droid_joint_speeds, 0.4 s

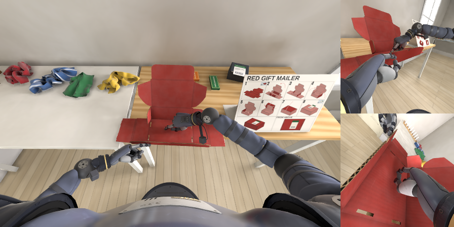R joints 28 34 -54 101 64 -49 -45, 461 -39 803, 21 13 -97, 10 98 15, 0, tips 33 77 95, 29 110 121, 5 40 64, -10 37 59, -22 37 54. L joints -29 43 -12 114 113 -36 -44, 290 130 824, -14 -78 -62, -87 39 -30, 0, tips 33 -78 95, 27 -117 118, 5 -40 64, -10 -38 58, -22 -37 54. Torso joints 730. Base. Head 0 55. Camera 121 0 1431, 57 0 -82, 0 -100 0

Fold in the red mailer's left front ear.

[0.00, 0.00, 0.00, 0.00, 0.00, 0.00, 0.00, 1.00, 0.000, 0.000, 0.000, 0.000, -0.003, 0.000, 0.000, 0.000, 0.000, 0.000, 0.000, 0.000, 0.000, 0.000, 0.000, -0.01, 0.00, 0.02, -0.02, 0.01, -0.05, -0.08, 1.00, 0.000, 0.000, 0.000, 0.001, 0.010, 0.004, 0.000, 0.000, 0.000, 0.000, 0.000, 0.000, 0.000, 0.000, 0.000, 0.000, 0.000, 0.000, 0.000, 0.00, 0.00]
